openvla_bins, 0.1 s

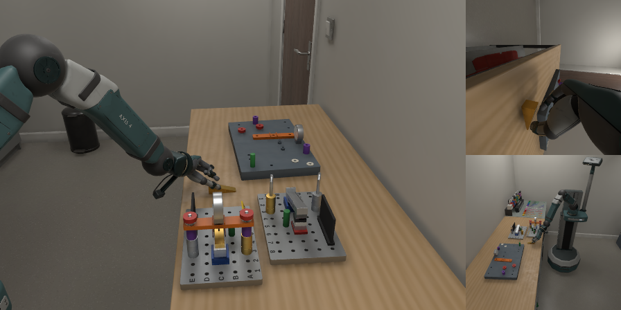R -49 77 1062, 75 53 40, -12 -49 86, 16, tips 15 25 124, 15 69 125, 7 43 74. Base. Camera 596, -2 -89 -46

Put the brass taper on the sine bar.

128 132 130 128 128 128 43 128 128 128 128 128 128 128 128 128 128 128 128
